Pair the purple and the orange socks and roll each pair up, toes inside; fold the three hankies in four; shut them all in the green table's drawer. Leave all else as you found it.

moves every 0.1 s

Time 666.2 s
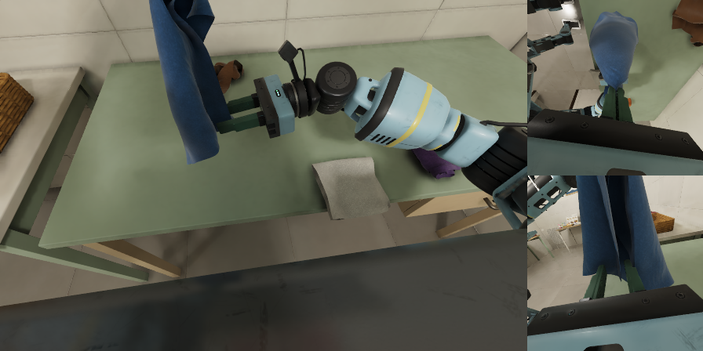C558 R471572326403514480480500598032e591569299 L466523328537593506509490599002e396513283 E492558

R500500500
hold
R500500500500500500468
R500500502
R499499504
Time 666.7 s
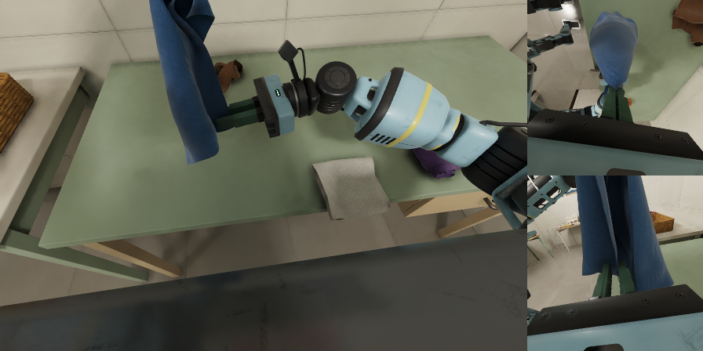C558 R471572327403514480480500598006e591569300 L466523328537593506509490599002e396513283 E492558

hold
hold
R500500500500501500500
hold
hold
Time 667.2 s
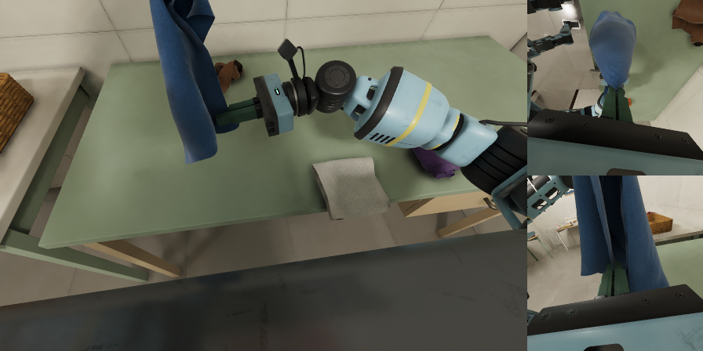C558 R471572327403514481481500598002e590569300 L466523328537593506509490599002e396513283 E492558

hold
hold
hold
hold
hold
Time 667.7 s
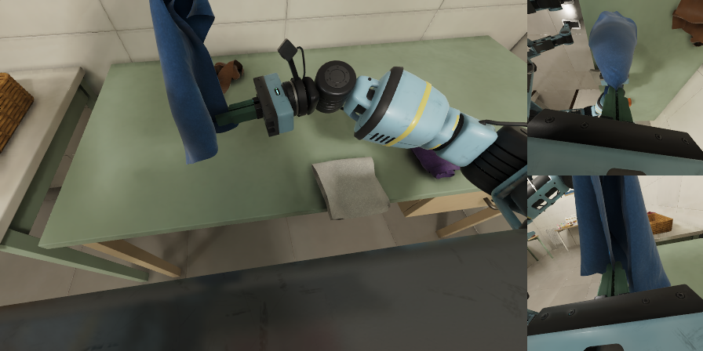C558 R471572327403514481481500598002e590569300 L466523328537593506509490599002e396513283 E492558

hold
hold
R506495502501501496500 L489501498502505498500
R512491504502502491500e512471505 L479502497505509497500
R514487505503502488500 L474504496506511496500
R513486504502502488500 L476506496505511496500
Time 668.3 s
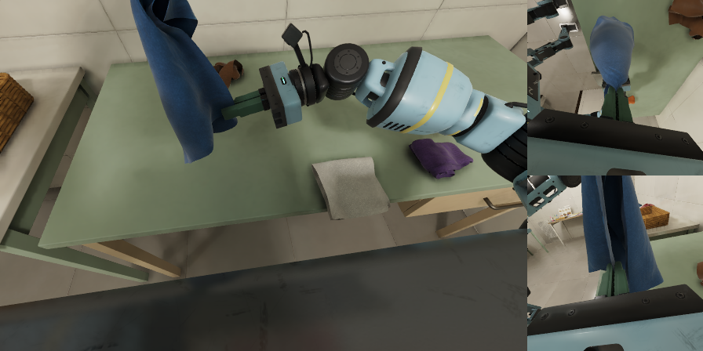C558 R474569329404522483482500598002e594559301 L460524328540591507518485597002e389517281 E492558

R513485504502503489500 L478507497505511496500
R513483504502503489500 L479509497505511496500
R514480503502501488500 L480513497507512496500
R514477502502500486500e503461501 L479517497508513496500e477518486
R514475501502500485500 L480521497508513496500
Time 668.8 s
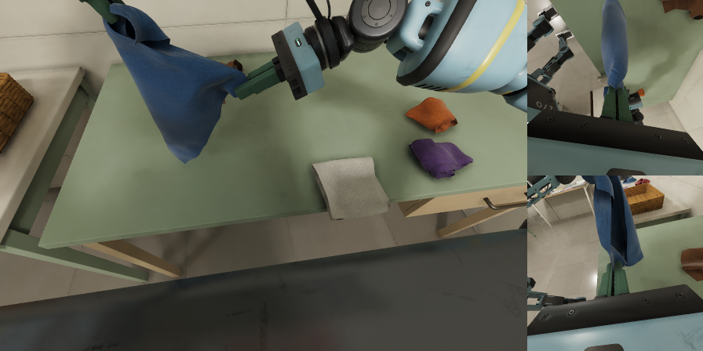C558 R481559330410542487485500599002e598541302 L449529326548587507536472589002e378526275 E492558

R514472499503501486500 L482524497509513496500
R512473499503501486500 L486526498509513496500
R509471499502500486500 L491525499509513496500
R505470498502500486500e486464501 L497525500509513496500
R501470498502500486500e483463500 L502523500510512497500
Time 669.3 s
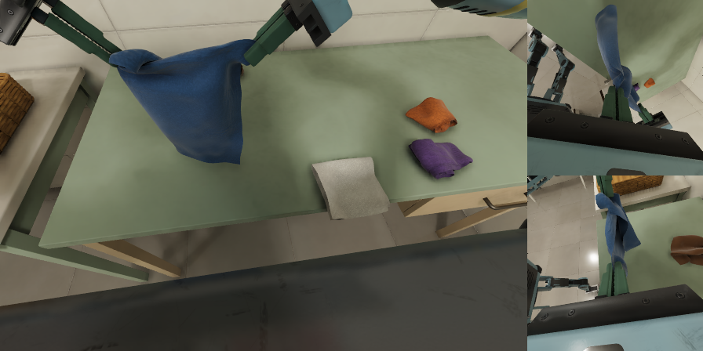C558 R487543330426566489485500599002e594523302 L442543325559581508554453570002e370539268 E492558

R499468498502500486500 L505523499510512497500
R498469497502500486500 L506521499510512497500
R497471497503501486500 L506520500510512498500
R497475498503501487500 L505518500510511498513
R498480499502500490500 L503516500509509499500
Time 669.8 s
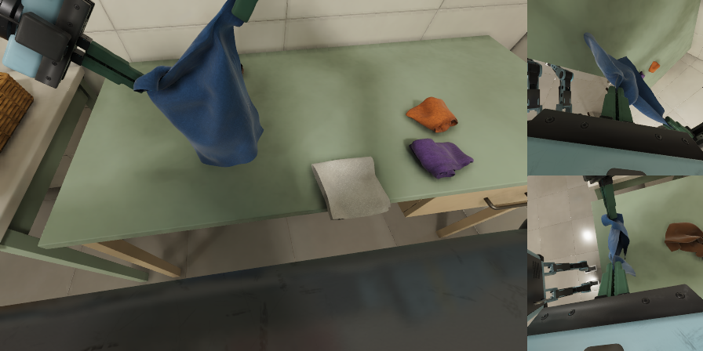C558 R485530328444583492486500599002e581505302 L446552324567574509562438547002e368549265 E492558

R499484500501500493500 L502513501508508500522
R497491500501500493500 L504506501508508499500
R497493500501500493500 L503503500508508498500
R498493500501500495500e489488497 L498500500510509498500e497502495
R499493499501500497500 L493497499511510499500
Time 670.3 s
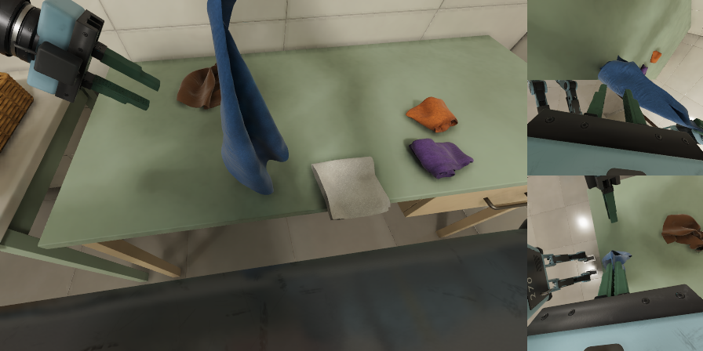C558 R484523328457590494486500599002e573498301 L447557324570570510566430526030e367553263 E492558

R500493499500500498500 L489494498511510499500
R500494500500500498500 L486494498510509499503
R500493501500500498500 L483493498511509499500
R500494500500500498500 L482493498511510499500
R500495499501500497500 L485493498511510498500
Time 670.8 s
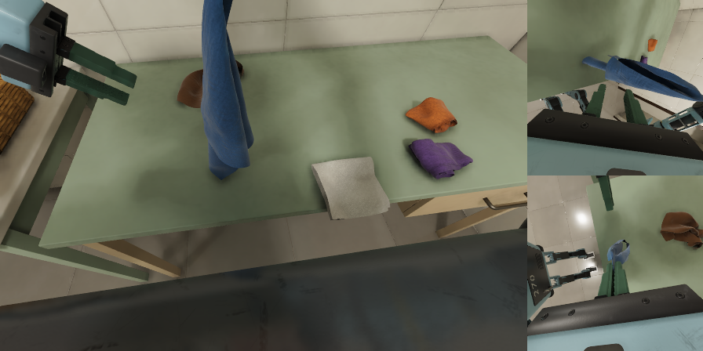C558 R484520328460592494486500599002e570496300 L440554323574567511567426499033e364554259 E492558

R500496500 L490496498511510499500
R500497500500500498500 L494498499513510499500
R500498500 L496499500514509499503
R500498500 L497501500515509499500
R500498500 L498502500515509499500
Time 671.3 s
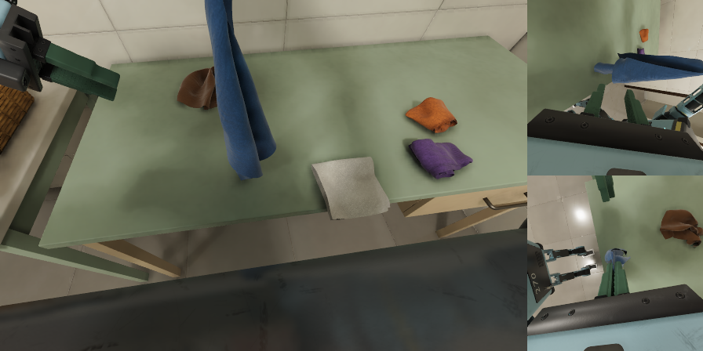C558 R484518328463593495485500599002e568494300 L436552323578562513562429466036e363556256 E492558

R500498500 L498504500515509499500
R500498500 L498505500515509499500
R500498500500500499500 L498506499514509499500
L498506499515509499500
R500499500 L499508500515509499500e498507493
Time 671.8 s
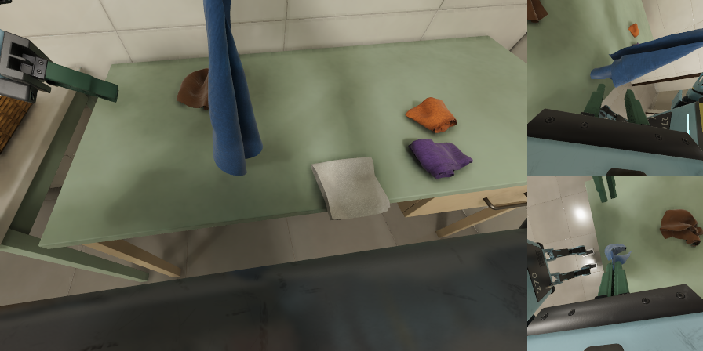C558 R484517328464593495485500599002e567494299 L434555323581556516552442438036e362561252 E492558

R500499500 L499509500515509500500
L499510500515510500500
R500499500 L499511499515510499503
R500499500500500499500 L499513499515509499500
R500499500 L499513499515509499500
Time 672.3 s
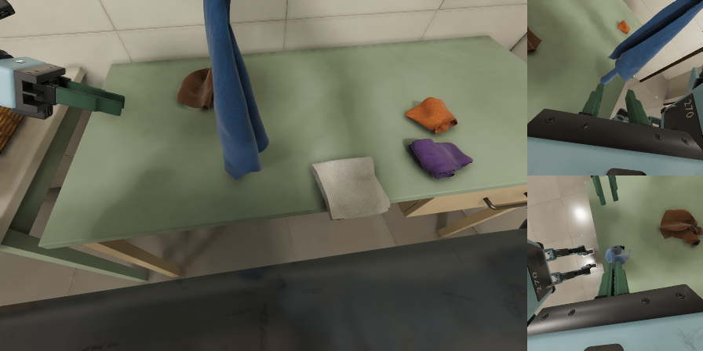C558 R484516328465593495485500599002e567494299 L434561322585551516539462416039e362567249 E492558

R500499500 L500514499515509499500
L500516499515509499500
R500499500 L500517499515509499500
R500499500501501499500 L500518499515509499500
L501520498515510499500
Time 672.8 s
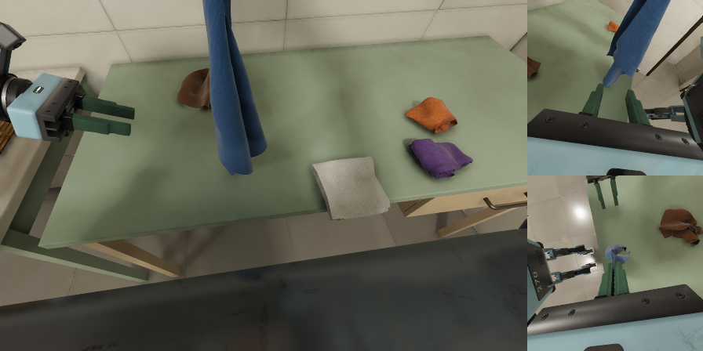C558 R484516328465594495485500599002e566493299 L434568322588545515524484404039e364574246 E492558

R500500500500500499500 L500519498514509500500
L500513499509505500500
hold
hold
hold
